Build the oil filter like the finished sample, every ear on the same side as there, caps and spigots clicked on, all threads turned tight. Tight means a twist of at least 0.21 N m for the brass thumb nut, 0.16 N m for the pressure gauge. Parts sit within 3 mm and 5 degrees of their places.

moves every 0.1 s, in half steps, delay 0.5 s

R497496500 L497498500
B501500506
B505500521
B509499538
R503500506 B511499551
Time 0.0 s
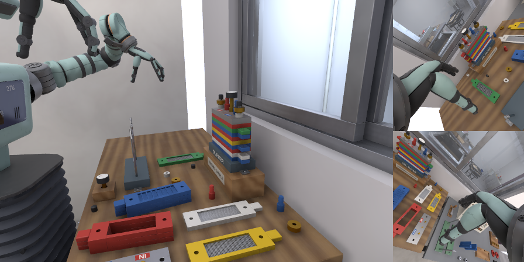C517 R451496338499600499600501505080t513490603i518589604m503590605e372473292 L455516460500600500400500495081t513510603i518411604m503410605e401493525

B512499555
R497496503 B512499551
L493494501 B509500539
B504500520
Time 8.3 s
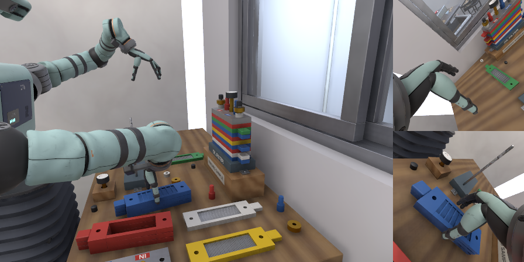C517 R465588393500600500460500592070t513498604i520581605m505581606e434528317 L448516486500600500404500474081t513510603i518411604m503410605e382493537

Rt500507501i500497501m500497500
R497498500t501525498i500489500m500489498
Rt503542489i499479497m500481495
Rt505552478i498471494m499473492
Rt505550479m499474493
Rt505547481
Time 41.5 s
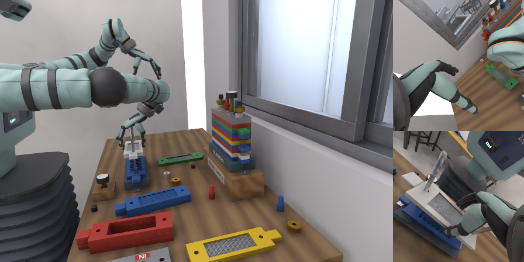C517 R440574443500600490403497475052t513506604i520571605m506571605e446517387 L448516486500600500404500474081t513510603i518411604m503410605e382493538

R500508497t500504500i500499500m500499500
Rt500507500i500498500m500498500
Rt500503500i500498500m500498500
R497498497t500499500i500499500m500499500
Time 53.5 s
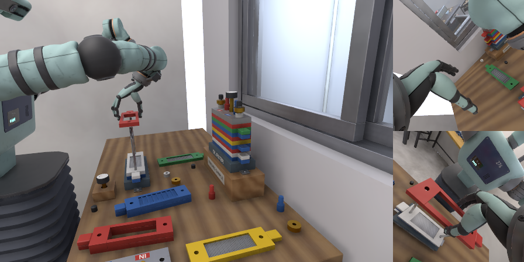C517 R440544443499600500404499473053t513507605i520573605m505573605e447498381 L448516486500600500404500474081t513510603i518411604m503410605e382493538

R499512496t501517498i499492500m500492499
R499508496t501513499i499494500m500494500
R499508496t501510499i500495500m500495499
Rt501509500i500495500m500496500
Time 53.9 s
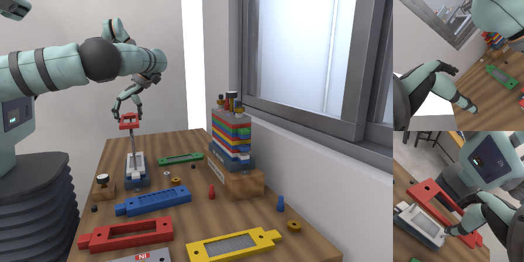C517 R440546443499600500404500474052t513508605i520573605m506573605e447499381 L448516486500600500404500474081t513510603i518411604m503410605e382493538

Rt501513499i500494500m500494499
Rt502521498i499490500m500490499
Rt502530494i499485499m500485497
R497502497t503532493i499484499m500484497
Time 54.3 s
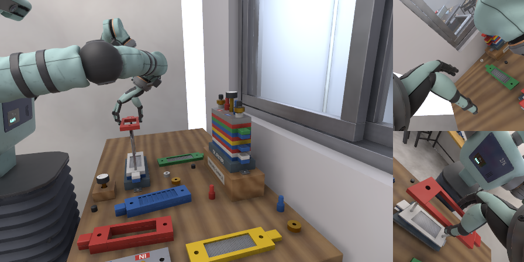C517 R440549443499600500404499473053t513507605i520573605m506573605e447501381 L448516487500600500404500474081t513510603i518411604m503410605e382493537

R497524497m499485497
R497548497t502529494i499486499m499486497
R497568497t502526495i499487499m499488498
R497580497t502521497i499490499m500490498
R499584496t502516498i499493499m500493499
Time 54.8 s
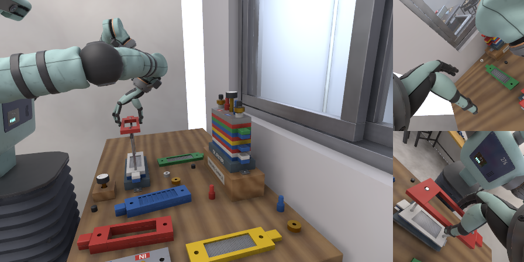C517 R440549443499600500404500473052t513508605i520573605m506573605e447501381 L448516487500600500404500474081t513510603i518411604m503410605e382493538

R499576496t501512499i499495500m500495499
R497556497t501509499i500496500m500496499
R497538497t501506500i500497500m500497500
R497526497t500502500i500499500m500499500
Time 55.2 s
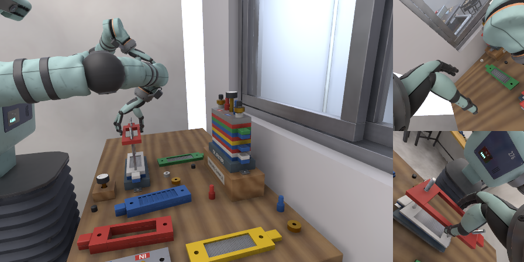C517 R440562443499600500404499473052t513508605i520572605m505573605e447510382 L448516487500600500404500474081t513510603i518411604m503410605e382493538

R499520496t500500501i499500500m500500501
R500510497t500499500i500501500m500501500
Rt500499500i500502500m500502500
Rt500498500i500503500m500503500
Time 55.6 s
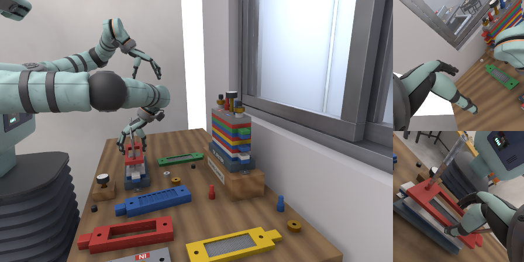C517 R440577443499600500404499473053t513507604i520573605m505573605e447518383 L448516487500600500404500474081t513510603i518411604m503410605e382493538

Rt500493500i500506500m500506500
R497496497t500492500i500507500m500507500
Rt500495500i500504500m500504500
R497492497m500501500
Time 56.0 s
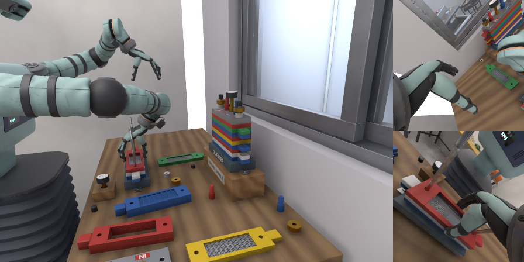C517 R440581443499600500404499473057t513505605i519574605m505574605e446520383 L448516486500600500404500474081t513510603i518411604m503410605e382493538

R500472494500502500500
R503450489500508500500
R510426473500522500500
R520410455500536500500
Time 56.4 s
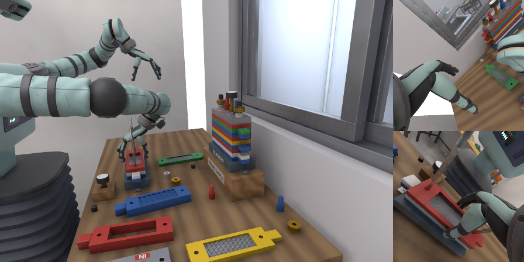C517 R440581443499600500404499473070t512498605i519581605m506581605e447520383 L448516486500600500404500474081t513510603i518411604m503410605e382493537

R524406442500544500500
R527408436500548500500t500501500
R530408436500552503500e500478409
R531410435500554503500e493480411
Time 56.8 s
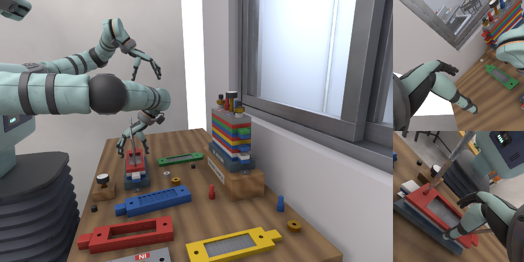C517 R441573441500600500402500478071t512497605i519581605m506581605e448515378 L448516487500600500404500474081t513510603i518411604m503410605e382493538

R533422428499558501500
R535436422499562501500
R538462419500566500500
R540484418500568500500
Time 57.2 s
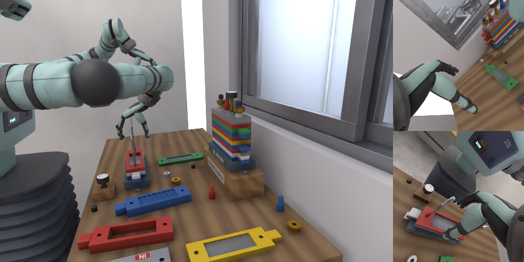C517 R447553429501600501401501512071t512498605i519581605m506581605e450508357 L448516486500600500404500474081t513510603i518411604m503410605e382493538

R538500417500566503500
R535518422499562501500
R527556442500548500500
R517588466500530500500
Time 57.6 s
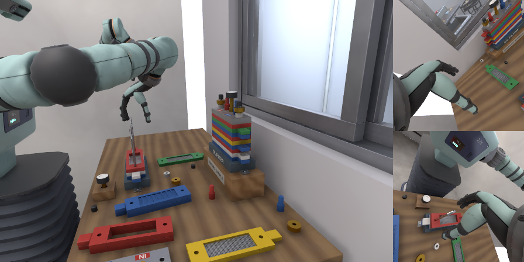C517 R455538413500600500417500555070t512498605i519581605m506581605e445505335 L448516486500600500404500474081t513510603i518411604m503410605e382493538

R507606484
R500610497
R499608501499500499500
R497598500
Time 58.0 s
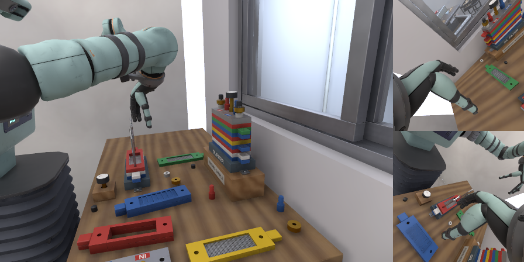C517 R464541396500600500452500588070t512498605i519581605m506581605e435507317 L448516486500600500404500474081t513510603i518411604m503410605e382493538

R497574500
R497548500
R497522500
hold
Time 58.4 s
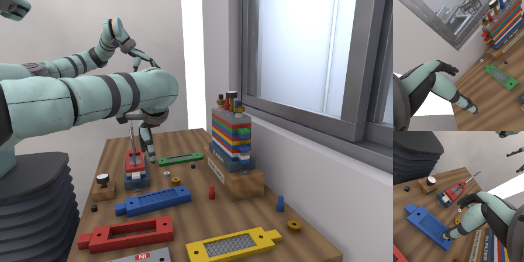C517 R466565393499600500460500592070t512498605i519581605m506581605e434518315 L449516486500600500404500474081t513510603i518411604m503410605e382493537

hold
R497496500
hold
hold
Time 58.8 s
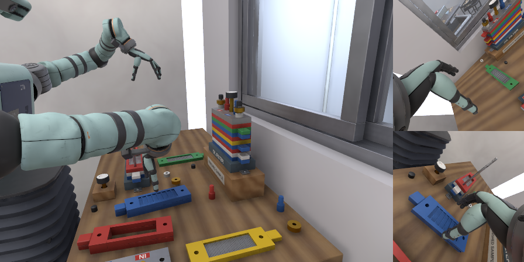C517 R466580393499600500460500592070t512498605i519581605m506581605e434524316 L448516486500600500404500474081t513510603i518411604m503410605e382493537

hold
hold
R497496503
R499496504
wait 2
R497500500
R497512500
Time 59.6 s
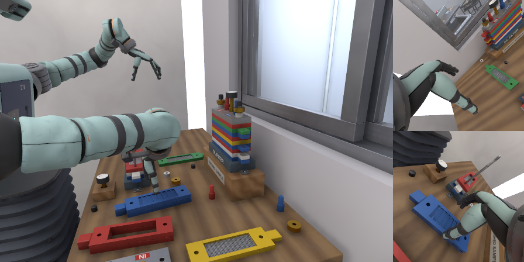C517 R465580393500600500460500592070t512498605i519581605m506581605e434524316 L448516486500600500404500474081t513510603i518411604m503410605e382493537

R497526500500502500500
R499532499
R500532500
R497530500
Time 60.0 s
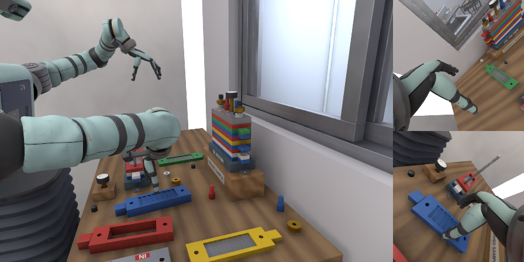C517 R466580393500600500460500592070t512498605i519581605m506581605e434524316 L448516486500600500404500474081t513510603i518411604m503410605e382493537

R497524500
R497512500
hold
hold
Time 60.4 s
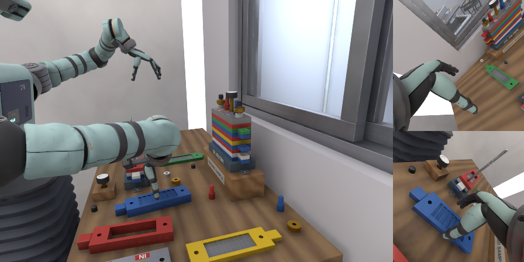C517 R466586393500600500461500592070t512498605i519581605m506581605e434527317 L448516486500600500404500474081t513510603i518411604m503410605e382493537

hold
hold
R500498500t500505500i501494500m500495500
Rt500510500i501489500m500489500
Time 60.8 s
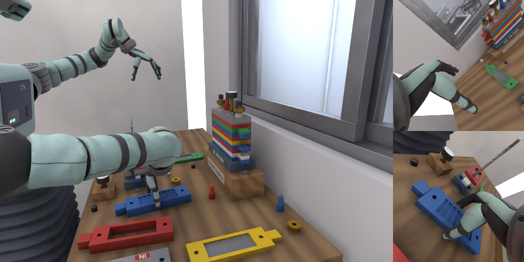C517 R466591393500600500461500592070t512498605i519581605m506581605e434529317 L448516486500600500404500474081t513510603i518411604m503410605e382493537

R497498500t501513501i500493501m500494500
Rt500499500i500499500m500499500
Rt500507500i499495500m500496499
Rt502528495i499483498m499484497
Rt504548484i498474496m499475493
Rt505552479i498472494m499473492
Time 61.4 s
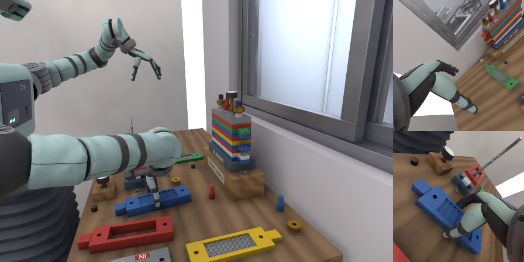C517 R466591393500600500461500592057t513505605i520574605m506574605e434529317 L448516486500600500404500474081t513510603i518411604m503410605e382493537

R497494500t505549481
R497488500t504543486i498476496m500477494
R499472501t503536490i499480497m500481496
R496454504501498499500t501528494i499484498m500485497
R490428513501488499500t500520497i499488499m500489498
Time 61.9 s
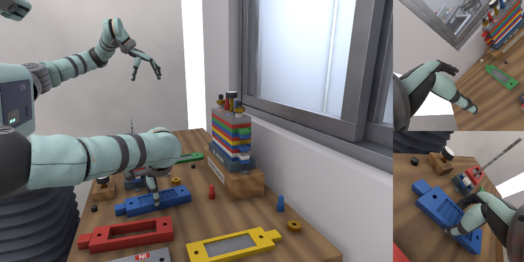C517 R466591393500600500461500592051t513508605i520572605m505572605e434529317 L448516486500600500404500474081t513510603i518411604m503410605e382493537

R486408523500478500500t500512499i499492500m500493500
R480400534499468501500t500509500i500494500m500495500
R475400545499460501500t501507500i500496500m500496500
R472400551500456500500t501510500
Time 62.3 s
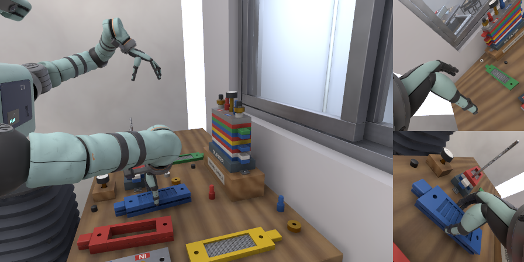C517 R466588393500600500461500592051t513508605i520572605m506572605e434527317 L448516486500600500404500474081t513510603i518411604m503410605e382493537

R470400549500454500500t501518499i499492500m499492499
R470402549500452500500t502530495i499486499m499487497
R469408554501450501500t503539490i498481497m499482495
R466424559501444501500
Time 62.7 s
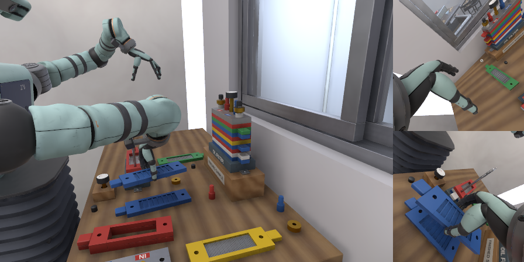C517 R462568399500600500444500583053t512505605i520571605m506572605e439518322 L448516486500600500404500474081t513510603i518411604m503410605e382493537

R462444566500438500500t502535492m500483496
R460470571499436499500t502530494i499484498m500485497
R460490571500436500500t501524496i500487499m500488498
R462500566500438500500t501517498i500491500m500492499
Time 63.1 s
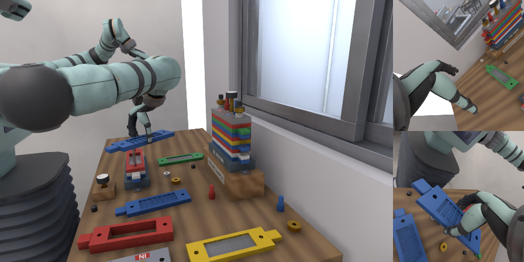C517 R456547410500600500418500558052t513507605i520571605m505572605e446508337 L448516486500600500404500474081t513510603i518411604m503410605e382493537

R463506559501442499500t500513499i500493500m500494499
R473516544501456499500t500510500i499495500m500495500
R483522525501474499500t501513499i499493500m500494499
R492514508501488499500t501520498i499490499m500491498
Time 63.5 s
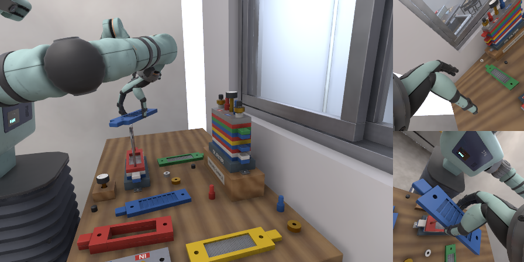C517 R449538425500600500401500514052t513507605i520571605m505571605e449500360 L448516486500600500404500474081t513510603i518411604m503410605e382493537

Rt502530495i499485499m499486497
Rt502532494i499484498m499485497
Rt502531494i499485498
Rt502528495i499486498m500487497
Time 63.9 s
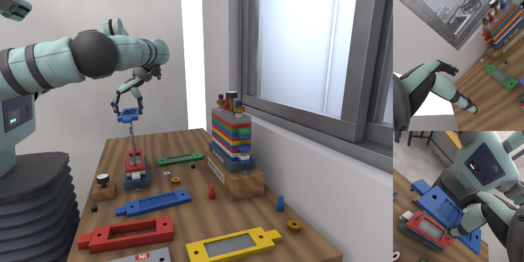C517 R442541437500600500403499476053t512505605i520572605m506572605e447497376 L448516487500600500404500474081t513510603i518411604m503410605e382493537

Rt502526496i499487499m500488498
Rt502522497i499489499m500489498
Rt502519498i499490500m500491499
Rt501517499i499491500m500492499
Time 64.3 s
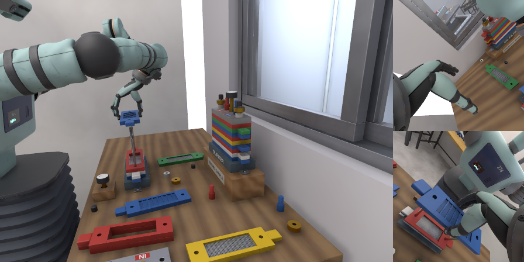C517 R442542438500600500404500473052t512506605i520571605m505571605e447497377 L448516486500600500404500474081t513510603i518411604m503410605e382493538

Rt501516499i499492500
Rt501518498i499491499
Rt501525497i499488499m499489498
Rt502528495i499486498m499487497
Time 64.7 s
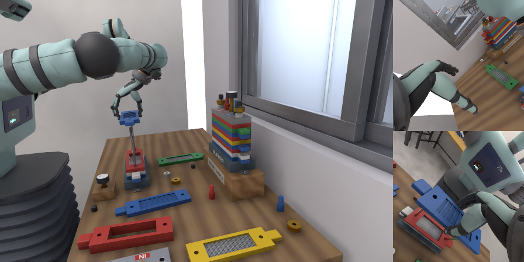C517 R442542438500600500404500473052t513506605i520571605m506571605e447497377 L448516486500600500404500474081t513510603i518411604m503410605e382493538

R497496494
Rt501526496
R497498497t501525496i499487499m500488498
Rt501522497i499489499m500490498
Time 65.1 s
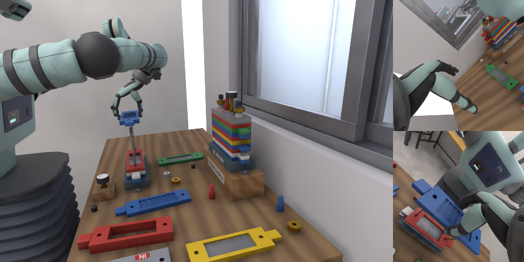C517 R442542438500600500404500473052t513506605i520571605m506572605e447497376 L448516486500600500404500474081t513510603i518411604m503410605e382493538

Rt501520498i499490500m500491499
R497498497501500501500t501518499i500491500m500492499
R496502496t500517499
R496506496503498503500t501519498
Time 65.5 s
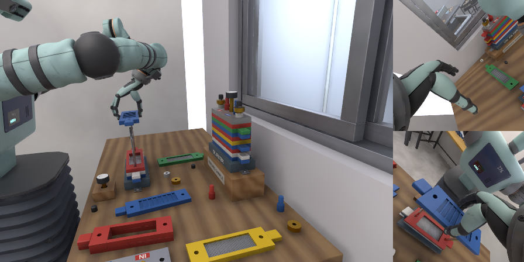C517 R442542437500600500404500473052t513506605i520571605m505571605e448497376 L448516486500600500404500474081t513510603i518411604m503410605e382493538

R497506497t501526496i499487499m500488498
R497504497t502530494i498485498m499486497
R497506497
R499506499t502528495i499486498
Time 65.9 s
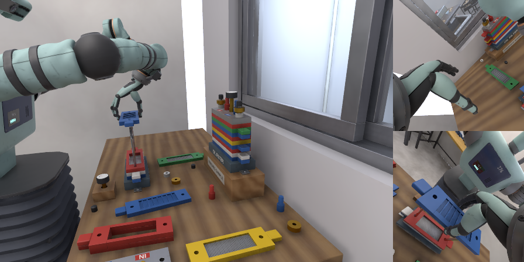C517 R441543437499600501404499473053t513506605i520571606m506572605e448498376 L448516486500600500404500474081t513510603i518411604m503410605e382493538

R499506499t502525497i499487499m500487498
R497508497t501521497i500489499m500489498
R497508497t501516499i500492500m500492499
R497506497t501512499i500494500m500494499
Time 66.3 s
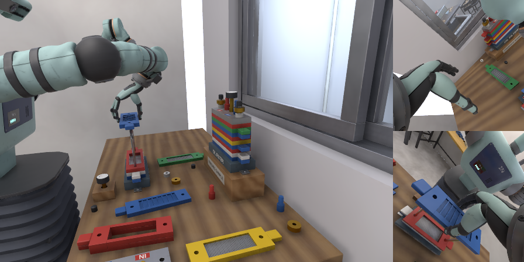C517 R441545437498600502404499472052t513507605i520571605m505572605e448499376 L448516486500600500404500474081t513510603i518411604m503410605e382493538

R497506497
R497506497t501517499i499492500m500492499
R499504499t501523497i499489499m500490498
Rt501524497m500489498
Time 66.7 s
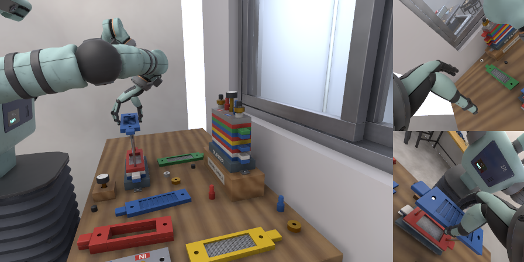C517 R441547437498600502404499472052t512506605i520571605m505571605e448501376 L448516486500600500404500474081t513510603i518411604m503410605e382493538

Rt501525497i499488499
Rt501523497i499489499
R499498499t501522498i499490499m499490499
R497482497t501521498m499491499
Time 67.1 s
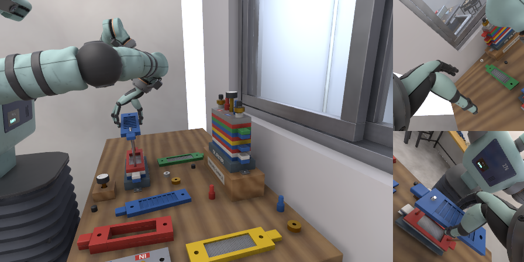C517 R441549437498600502404499472052t513506604i520571605m506571605e448501376 L448516486500600500404500474081t513510603i518411604m503410605e382493538

R497466497
R496456499t501520498
R496454499i500492499m500490498
R497474497t499487501i501507501m501506501
Ri501509501
Rm500507501
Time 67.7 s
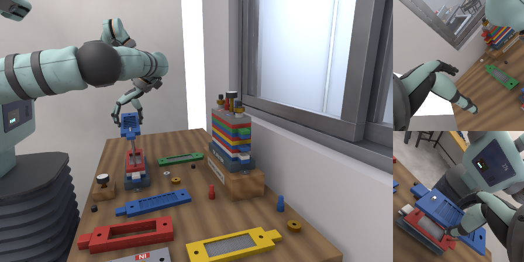C517 R441547437498600502404499472052t513506605i520571605m505571605e448500375 L449516486500600500404500474081t513510603i518411604m503410605e382493537

Ri500503500
hold
hold
hold
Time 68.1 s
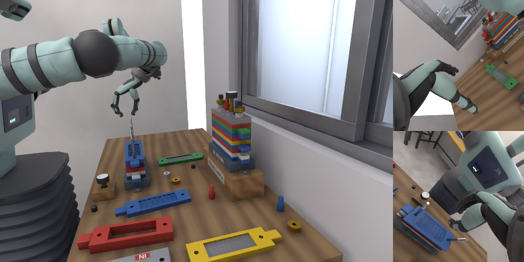C517 R441540437498600502404499472035t513517604i520565605m505566605e447496376 L448516486500600500404500474081t513510603i518411604m503410605e382493538

hold
hold
hold
hold
